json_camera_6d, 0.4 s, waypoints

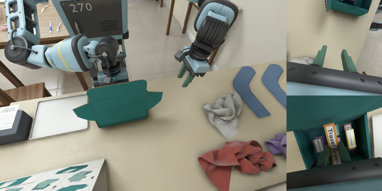R -112 4 629, 4 78 63, -97 19 -17, 25. L 161 -64 592, -19 60 78, -23 -80 56, 40. Base. Camera 627, 2 -59 -80
{"right": {"position": [-0.112, 0.004, 0.629], "rotation": [0.250, 0.599, -0.761, -0.967, 0.190, -0.168], "gripper": 0.025}, "left": {"position": [0.161, -0.064, 0.592], "rotation": [-0.954, 0.071, -0.292, -0.230, -0.798, 0.557], "gripper": 0.040}, "base": [0.000, 0.000, 0.000]}

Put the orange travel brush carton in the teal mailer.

{"right": {"position": [-0.112, 0.015, 0.644], "rotation": [0.254, 0.596, -0.762, -0.966, 0.194, -0.170], "gripper": 0.022}, "left": {"position": [0.160, -0.064, 0.592], "rotation": [-0.954, 0.071, -0.292, -0.230, -0.797, 0.558], "gripper": 0.040}, "base": [0.000, 0.000, 0.000]}
